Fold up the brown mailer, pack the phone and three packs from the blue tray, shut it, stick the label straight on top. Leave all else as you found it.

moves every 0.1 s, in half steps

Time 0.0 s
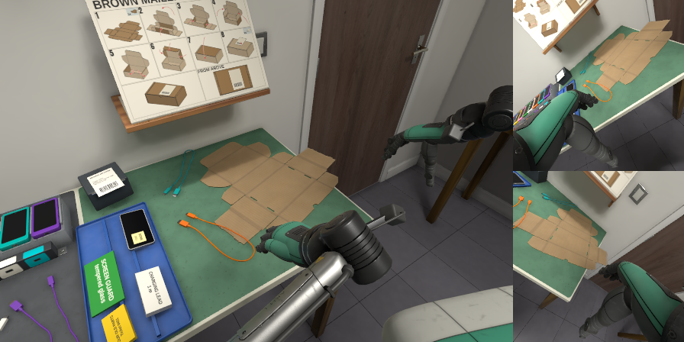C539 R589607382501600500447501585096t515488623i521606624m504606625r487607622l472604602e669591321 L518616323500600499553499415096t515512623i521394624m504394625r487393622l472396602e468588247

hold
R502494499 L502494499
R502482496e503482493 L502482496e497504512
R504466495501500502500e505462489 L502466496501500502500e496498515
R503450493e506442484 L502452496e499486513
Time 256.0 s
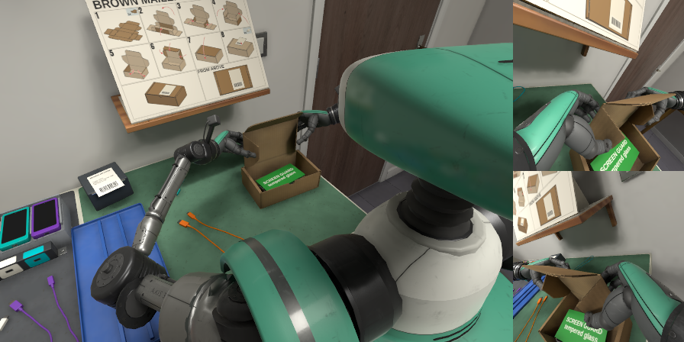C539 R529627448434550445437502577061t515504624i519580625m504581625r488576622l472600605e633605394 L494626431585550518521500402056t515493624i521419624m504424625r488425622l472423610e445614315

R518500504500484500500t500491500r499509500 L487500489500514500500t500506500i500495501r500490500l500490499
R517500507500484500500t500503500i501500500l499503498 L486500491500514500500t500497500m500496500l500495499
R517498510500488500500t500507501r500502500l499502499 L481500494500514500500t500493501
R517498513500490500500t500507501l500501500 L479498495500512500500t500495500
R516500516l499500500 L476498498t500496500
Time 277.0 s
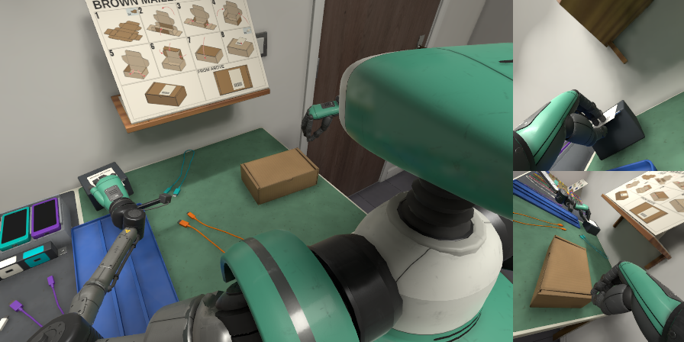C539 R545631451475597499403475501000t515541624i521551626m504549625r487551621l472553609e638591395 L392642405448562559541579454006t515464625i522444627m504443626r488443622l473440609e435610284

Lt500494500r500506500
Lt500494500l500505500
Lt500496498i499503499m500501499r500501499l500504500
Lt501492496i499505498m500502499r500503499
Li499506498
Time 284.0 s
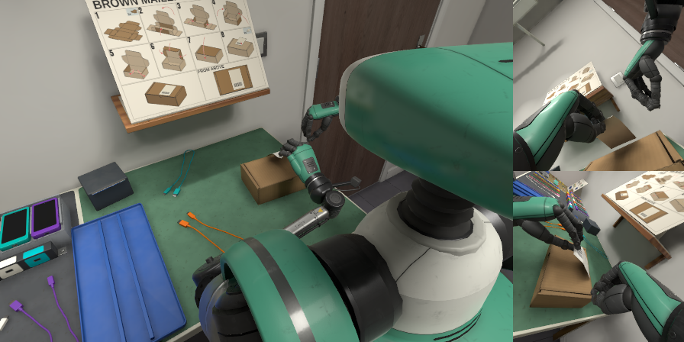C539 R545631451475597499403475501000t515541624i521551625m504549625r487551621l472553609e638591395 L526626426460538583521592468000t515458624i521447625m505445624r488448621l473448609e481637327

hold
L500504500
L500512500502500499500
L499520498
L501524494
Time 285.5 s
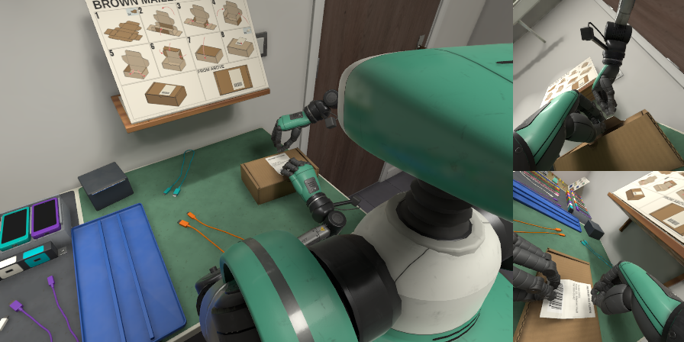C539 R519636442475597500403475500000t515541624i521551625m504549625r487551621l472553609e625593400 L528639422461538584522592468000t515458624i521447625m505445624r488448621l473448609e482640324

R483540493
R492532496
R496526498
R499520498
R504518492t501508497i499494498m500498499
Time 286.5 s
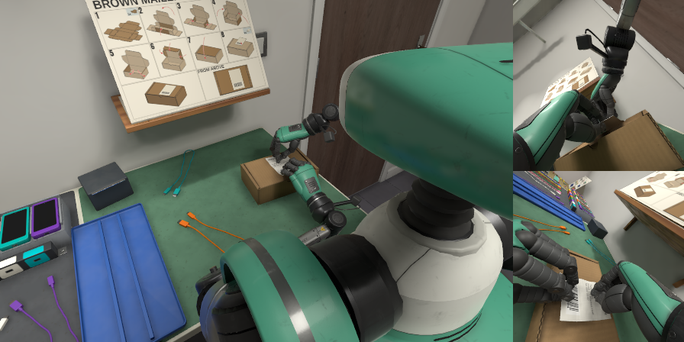C539 R519642437474597501403474501000t513549621i521550625m502549624r487551621l472553609e626595399 L528639422461538584522592468000t515458624i521447625m505445624r488448621l473448609e482640323

R507512490
Ri498479489
hold
hold
Rt506524486i498482491m503492496 Lt501496499i500504499m500501500
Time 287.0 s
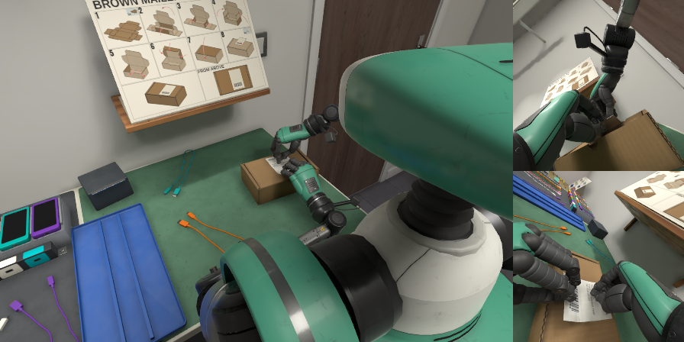C539 R519642437474597500403474501000t513550621i521550625m502549624r487551621l472553609e627595399 L528639422461538584522592468000t515458624i521447625m505445624r488447621l473448609e482640323

Rt505516491i499487494m502494497 L500498503t500499500i500499500m500500501r500501500
Rt503508496i500491497m502497499 L500496503t500501500m500499500r500499500l500499500
Rt501500499i499496499m501499500 L498492504t500502500i500498500m500498500r500498500l500498500
Rt499490503i497503501m501501501 L498492504t500502500i500498500m500497500r500498500l500497500
L498492504t500502500i500497500m500496500r500497500l500496500
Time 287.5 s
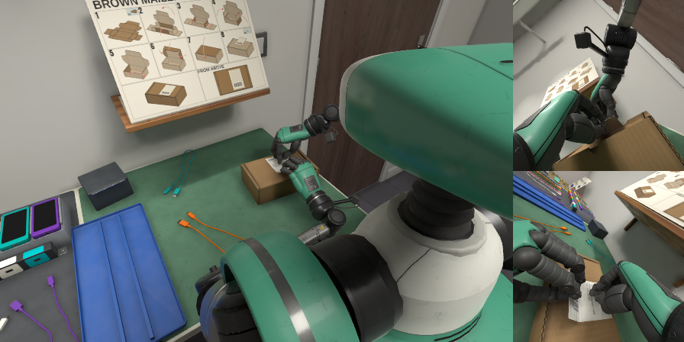C539 R519642437474597500403474501000t514550619i523549625m504549624r487551621l472553609e627595399 L528638422461538584522592468002t515461625i521445625m505443625r488445622l473446609e482640324

Rt499492502i499502501 Lt500508499i500493500m500493500r500492500l500491500
Rt499492502i500502501 Lt500509499m500495500l500491500
Rt498492502i501502501m500501501 Lt500509499i500495500m500498500l500493500
Rt498492502 Lm500500501l500496500
hold
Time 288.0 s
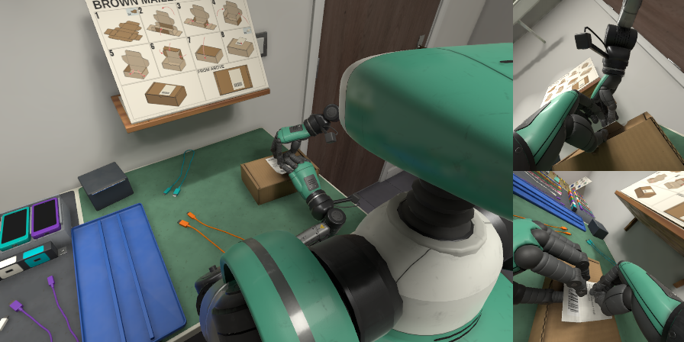C539 R519643437474597500403474500000t514549619i524550626m504549624r487551621l472553609e627595399 L527638422461538584522592468018t515471623i521438625m504438625r488438622l473436609e482640324

Rt497492502i501502501 L502500499
R502512499 L504500495t500500501
Rt497491502i501503501m499502502 L508500487
Rt497492501 L510500480t500498501
Rt496492501 L513500473
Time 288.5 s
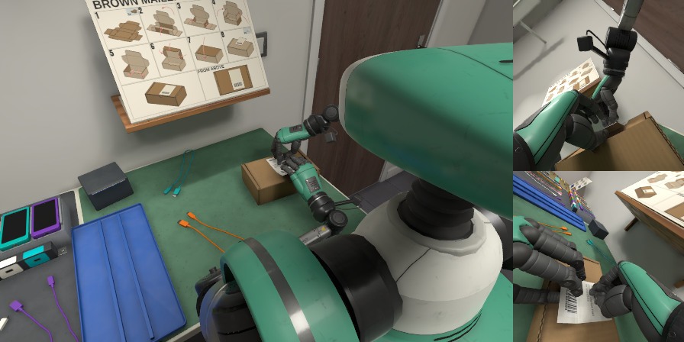C539 R519643436474597500403474500000t515547618i524550626m504546623r487551621l472553609e627595399 L528638420461538584522592468019t515472625i521438625m504438626r488438622l473435609e482640323

Ri501504501 L516498471t499497500
L516498471t499497499
L516498471t499496499e499504496
L516498474
Rt496495501 L512498479t500496499
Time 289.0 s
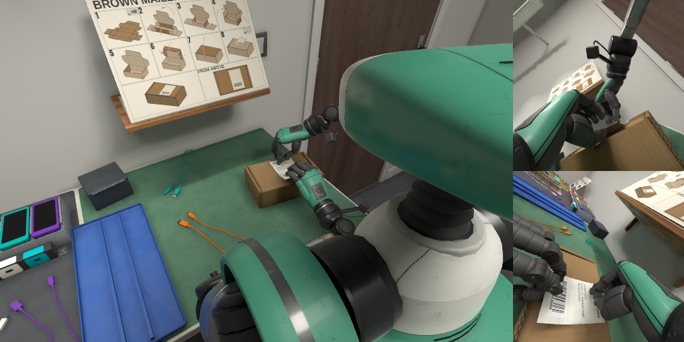C539 R519643436475597500403475501000t515545618i525551626m504545622r487551621l472553609e627595399 L532638414461538584522592468015t514468625i521438625m504438626r488438622l473435609e482642321

L506498488t500499499
hold
Rt496495502i501501501 Lt500501500
hold
Rt496495502i500501500
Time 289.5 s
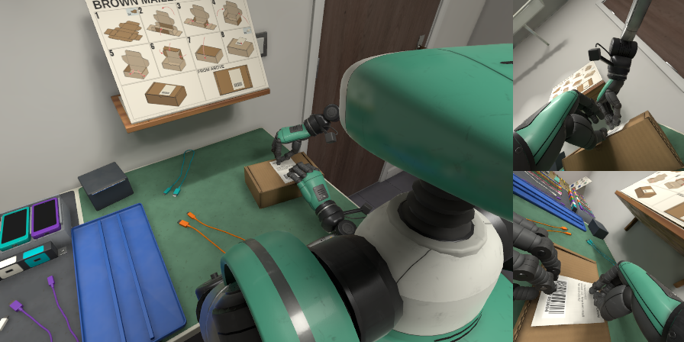C539 R519642436474597500403474501000t515545618i525552626m504545622r487551621l472553609e627595399 L532638413461538584522592468015t514468624i521438625m504438626r488438622l473435609e482642321

Ri499499500
Ri498498500
hold
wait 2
R500510500i499498499 L502502496494502499500
R500508500 L506502488488506497500
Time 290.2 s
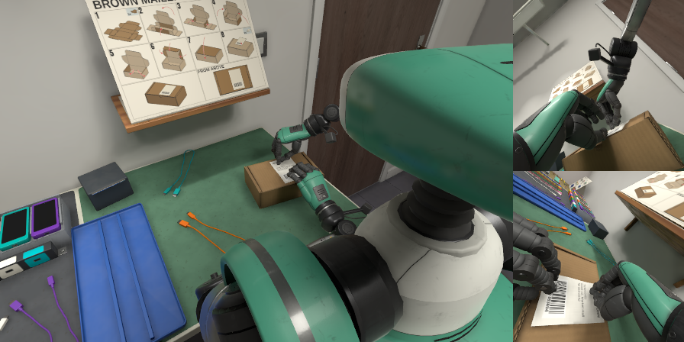C539 R519642436474597500403474501000t515544618i524552626m504545622r487551621l472553609e627595399 L532638412461539583522592467015t514468624i521438625m504438626r488438622l473435609e482642321

R500502500i499497499 L512502476479510495500
R500498500499500498500 L516504471472510495500
R496494498499502498500 L516514474475510496500
R489490495500504500500t496495501 L510528480480508497500
R483490493500506500500t497485502i499501501m499504502 L504540492489504498500
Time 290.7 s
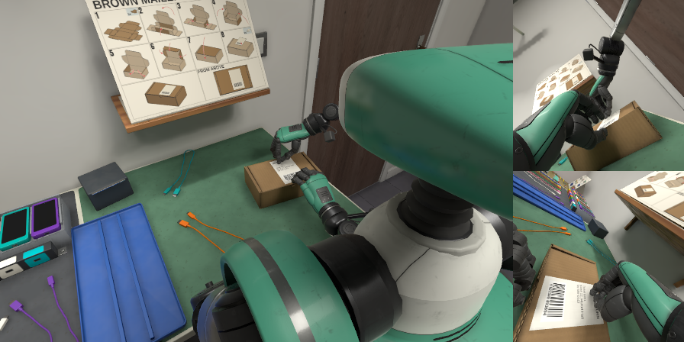C539 R519642436475597500403475502000t512540619i523549625m503550626r487551621l472553609e627594399 L536641406469556577522583448015t514468624i521438625m504438626r488437622l473435609e480644316

R480494490500506500500t500490502m500501500 L500546500e498502494
R483498490500506500500t501494502i499501500 L497544507
R488500494t502499502 L495536511
R493504497500502500500t502501502m501500500 L497522512
R499510496t502502502i500503501 L497508510
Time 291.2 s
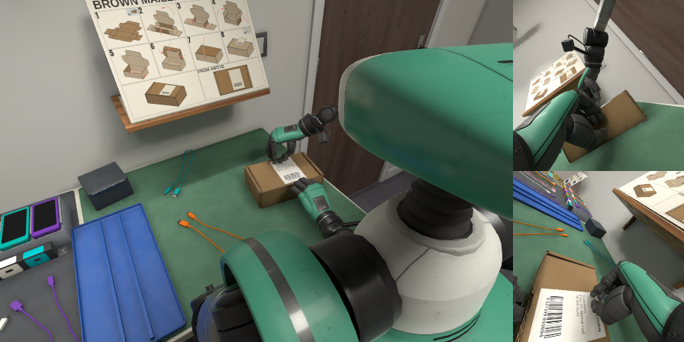C539 R515641434475597501403475506003t512531622i521547624m503551626r487551621l472553609e625593400 L536651408470558576522582447015t514468624i521438625m504438626r488437622l473435609e480644315

R505514487 L497500507
R510518476t502502501m500499500 Lm499499500
R514520461t504503499i500495498m500497499r500496500l500496500
R519518447t506501500
R522516438e537492486
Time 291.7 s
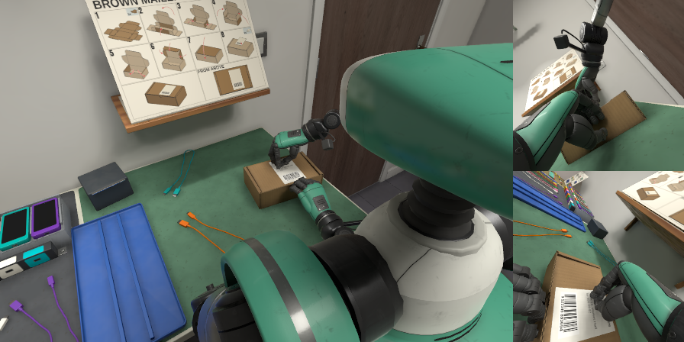C539 R517642428475597502403475506000t510539621i521543623m503550625r487548622l472550610e630593398 L535651408470557576522582447014t514468624i521438625m504440625r488437622l473435609e481644316

R523514439t506500502i500503501r500502500l500503500e534492485 Lm500497501
R522514442t505501501i500503501m501498499e534492485
R523512446t505502501r500503500 Lm500497501
R518502467t505503500i499500500 Lm500496501
R513490493t505504499
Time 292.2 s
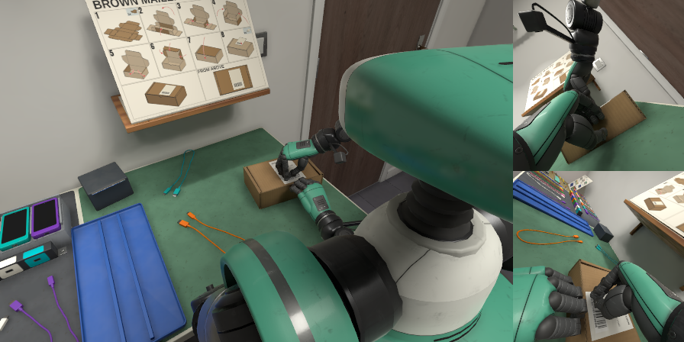C539 R522643415475597502403475506000t511540621i521545624m504550625r487550621l472553610e638591394 L535651408470557576522582447015t514468624i521438625m504439625r488437622l473435609e480645316

R508488531t505505499i500498499m500497498
R509490560t505507498i500497498m500496498
R512496575t505508498 Lm501499500
R512498578t505509497i499497498
R510500576t505510497
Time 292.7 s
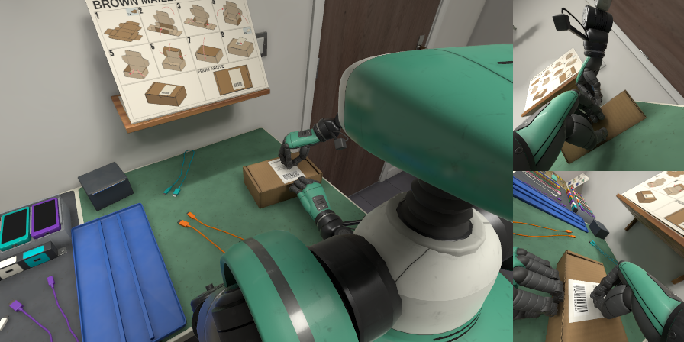C539 R525641429475597501403475506000t511540622i520544623m504550625r487551621l472553610e636592395 L535651409470557576522582447016t514468624i521438625m504436625r488437622l473435609e480645316

R510502569t506511496i500496498m500496497 Lm500501500
R508510541t506512496i500496498
R507518507t505504499i501500500m500497499
R511516475t504495502i501506502m501500500e520494490 Lm499501500
R519512454t504494502
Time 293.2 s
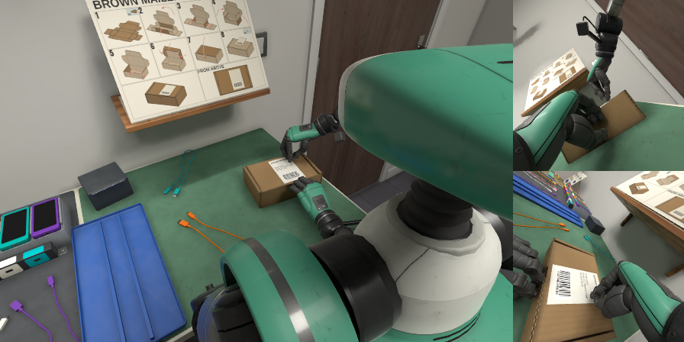C539 R527642437475597501403475506000t511541621i521544624m503550625r487551621l472553610e635593396 L535651409470558576522582447016t514469624i521438625m504437625r488437622l473435609e480644316

R522514442t505508497i500498498m501496498 Lm500501500
R524514441t506516493i499492495m500493496
R524512441t506517492i499492495m500492496
R522512442t507518493i498493496
R518510450t507517493
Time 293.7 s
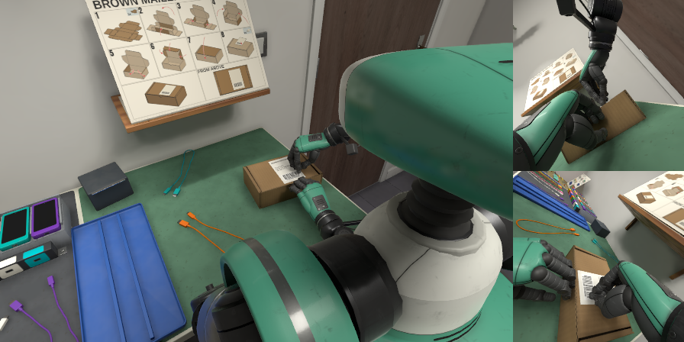C539 R532643424475597502403475506000t512545620i523542622m503550624r487551621l472553610e644591391 L535651409470558576522582447015t514469624i521438625m504438625r488437622l473435609e480644316

R515510462t506516493
R508510477t506516492i497493496m502492496
Rt506516491i497492495
Rt506517491i497491495m502491496
Rt507518490i499489494
